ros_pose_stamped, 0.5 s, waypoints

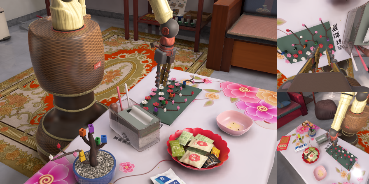R 568 7 175, -13 2 -99, -32 -95 2, 24. Base. Camera 1082 -1112 855, -42 75 -51, 87 49 -1
pose: {position: {x: 0.5679, y: 0.0073, z: 0.1750}, orientation: {x: 0.985, y: -0.163, z: -0.065, w: 0.001}}
gripper: {position: 0.0245}
base: {forward: 0.0000, left: 0.0000, turn_left: 0.000}

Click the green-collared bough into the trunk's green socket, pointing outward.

pose: {position: {x: 0.5720, y: 0.0532, z: 0.0871}, orientation: {x: 0.997, y: -0.033, z: -0.070, w: -0.003}}
base: {forward: -0.0001, left: 0.0001, turn_left: 0.000}
